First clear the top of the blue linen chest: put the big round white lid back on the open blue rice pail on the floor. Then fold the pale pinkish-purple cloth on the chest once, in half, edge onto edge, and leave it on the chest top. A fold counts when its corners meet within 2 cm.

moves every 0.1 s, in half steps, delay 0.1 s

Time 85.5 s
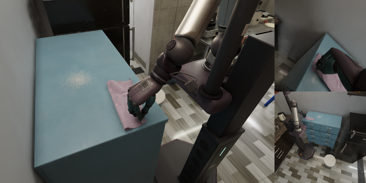C541 R506605337496600502410497456000t515540625i522550626m504548626r488547622l473549610e572491399

R493516495
R481508493
R476504494
hold
R490500498
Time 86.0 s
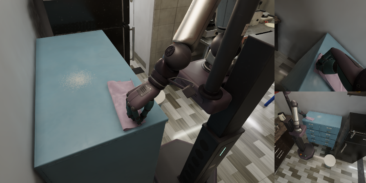C541 R504607336496600502410498456000t515540625i522550626m504548626r488547622l473549610e569492397

hold
hold
R501498502
hold
Ri498490496
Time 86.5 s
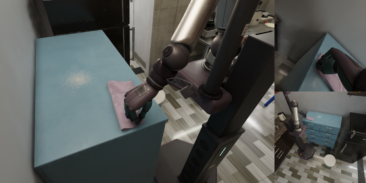C541 R503608336496600502410498456000t515540625i522550626m504548626r488547622l473549610e568493397

Rt501511496i498495498m500500499r500504500l499504500
R504498502t500499499i499505500m499508500r500510500l498510501
R505496503t500491499i499510500m500514500r500514501l499513500
R507496505t501489500i500514501m500512500r500509500l500509500
R506496508t501490500i500510500m500508500r500508500l501505499
